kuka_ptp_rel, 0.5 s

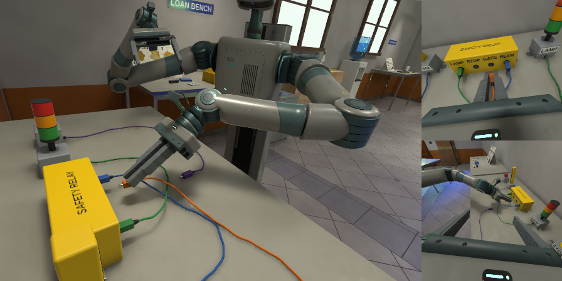R joints 55 46 -7 144 -87 88 33, 462 -161 275, 47 72 -51, 78 -61 -14, 128. L joints 81 32 -87 105 -146 60 66, 775 47 62, 76 -29 -58, -36 -93 0, 14. Torso joints 566. Camera 1060 406 379, -79 -44 -43, -53 85 9

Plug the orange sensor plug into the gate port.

L: PTP_REL {A1 -0.14, A2 -1.61, A3 -0.38, A4 -3.53, A5 0.15, A6 -1.84, A7 -0.84}
L: GRIP(0.0)
